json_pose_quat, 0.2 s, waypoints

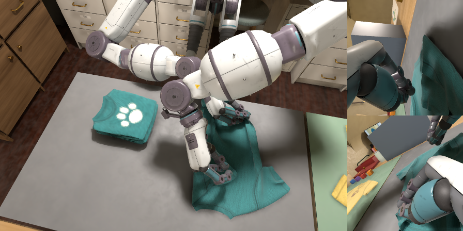R 639 151 40, 1 92 -39, 100 0 3, 0, tips 22 53 153, 31 65 155, 5 61 155. L 853 92 69, 3 76 -65, -100 -3 -8, 0, tips 16 -56 150, 33 -58 154, 5 -76 155. Base. Camera 1061 -14 694, -49 -10 -87, -19 98 0
{"right": {"position": [0.639, 0.151, 0.040], "rotation": [0.381, -0.582, -0.595, -0.402], "gripper": 0.000, "thumb": [0.022, 0.053, 0.153], "index": [0.031, 0.065, 0.155], "middle": [0.005, 0.061, 0.155]}, "left": {"position": [0.853, 0.092, 0.069], "rotation": [0.314, -0.664, 0.621, 0.273], "gripper": 0.000, "thumb": [0.016, -0.056, 0.150], "index": [0.033, -0.058, 0.154], "middle": [0.005, -0.076, 0.155]}, "base": [0.000, 0.000, 0.000]}

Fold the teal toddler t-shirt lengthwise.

{"right": {"position": [0.639, 0.147, 0.036], "thumb": [0.023, 0.068, 0.148], "index": [0.029, 0.053, 0.150], "middle": [0.006, 0.055, 0.152]}, "left": {"position": [0.853, 0.079, 0.057], "rotation": [0.318, -0.663, 0.620, 0.276], "thumb": [0.018, -0.055, 0.150], "index": [0.034, -0.063, 0.155]}}
